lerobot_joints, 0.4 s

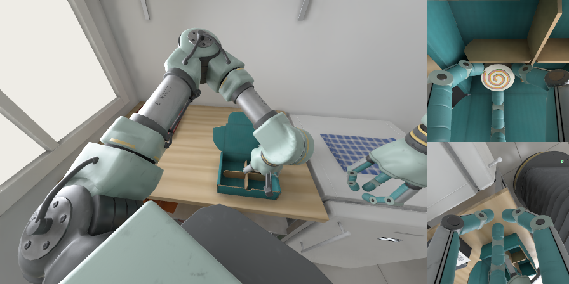R joints 104 35 -85 110 -118 124 63, 444 -149 1006, -1 -1 -100, -86 50 0, 14, tips 0 -15 146, 13 8 146, -13 8 147. L joints 112 18 -114 129 110 -101 110, 436 100 912, 39 22 -89, -81 54 -22, 44, tips 0 30 146, 26 -15 147, -25 -14 146. Torso joints 292. Base. Head 36 44. Camera 92 48 1331, 58 43 -70, 59 -81 0
{"right_j1.pos": 103.7, "right_j2.pos": 35.4, "right_j3.pos": -84.5, "right_j4.pos": 109.7, "right_j5.pos": -117.9, "right_j6.pos": 123.6, "right_j7.pos": 63.2, "right_grip.pos": 10, "right_thumb_x.pos": 0.0, "right_thumb_y.pos": -15.0, "right_thumb_z.pos": 146.4, "right_index_x.pos": 13.1, "right_index_y.pos": 7.8, "right_index_z.pos": 146.5, "right_middle_x.pos": -12.7, "right_middle_y.pos": 7.6, "right_middle_z.pos": 146.5, "left_j1.pos": 112.4, "left_j2.pos": 17.6, "left_j3.pos": -113.6, "left_j4.pos": 128.6, "left_j5.pos": 109.5, "left_j6.pos": -101.0, "left_j7.pos": 110.3, "left_grip.pos": 31, "left_thumb_x.pos": 0.0, "left_thumb_y.pos": 30.0, "left_thumb_z.pos": 146.5, "left_index_x.pos": 26.3, "left_index_y.pos": -15.1, "left_index_z.pos": 146.6, "left_middle_x.pos": -25.3, "left_middle_y.pos": -14.5, "left_middle_z.pos": 146.3, "t1.pos": 292.4, "forward.pos": 0.0, "left.pos": 0.0, "turn_left.pos": 0.0, "pan.pos": 36.2, "tilt.pos": 44.0}

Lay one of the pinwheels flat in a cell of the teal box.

{"right_j1.pos": 103.7, "right_j2.pos": 35.4, "right_j3.pos": -84.5, "right_j4.pos": 109.7, "right_j5.pos": -117.9, "right_j6.pos": 123.6, "right_j7.pos": 63.1, "right_grip.pos": 10, "right_thumb_x.pos": 0.0, "right_thumb_y.pos": -15.1, "right_thumb_z.pos": 146.4, "right_index_x.pos": 13.3, "right_index_y.pos": 8.0, "right_index_z.pos": 146.5, "right_middle_x.pos": -12.6, "right_middle_y.pos": 7.6, "right_middle_z.pos": 146.5, "left_j1.pos": 112.1, "left_j2.pos": 17.6, "left_j3.pos": -113.7, "left_j4.pos": 128.6, "left_j5.pos": 109.2, "left_j6.pos": -101.0, "left_j7.pos": 110.3, "left_grip.pos": 34, "left_thumb_x.pos": 0.0, "left_thumb_y.pos": 33.1, "left_thumb_z.pos": 146.9, "left_index_x.pos": 29.1, "left_index_y.pos": -16.7, "left_index_z.pos": 146.8, "left_middle_x.pos": -27.1, "left_middle_y.pos": -15.2, "left_middle_z.pos": 146.7, "t1.pos": 292.4, "forward.pos": 0.1, "left.pos": -0.1, "turn_left.pos": 0.0, "pan.pos": 36.2, "tilt.pos": 44.1}
